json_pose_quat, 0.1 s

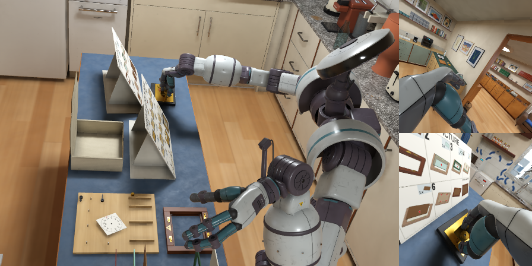R 647 -740 84, 3 -3 -100, 50 -86 4, 31, tips 21 32 153, 34 84 154, 9 83 154. L 470 636 609, 90 3 -44, -2 -99 -11, 119, tips 21 14 152, 30 -130 154, 6 -130 154. Base. Camera 520 1418 1396, -3 -81 -58, -99 -7 15
{"right": {"position": [0.647, -0.740, 0.084], "rotation": [0.020, 0.965, 0.260, 0.009], "gripper": 0.031, "thumb": [0.021, 0.032, 0.153], "index": [0.034, 0.084, 0.154], "middle": [0.009, 0.083, 0.154]}, "left": {"position": [0.470, 0.636, 0.609], "rotation": [0.043, -0.847, 0.038, -0.528], "gripper": 0.119, "thumb": [0.021, 0.014, 0.152], "index": [0.030, -0.130, 0.154], "middle": [0.006, -0.130, 0.154]}, "base": [0.000, 0.000, 0.000]}

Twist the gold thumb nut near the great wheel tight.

{"right": {"position": [0.646, -0.741, 0.103], "rotation": [0.020, 0.966, 0.258, 0.009], "gripper": 0.040, "thumb": [0.021, 0.026, 0.153], "index": [0.034, 0.090, 0.155], "middle": [0.009, 0.091, 0.154]}}
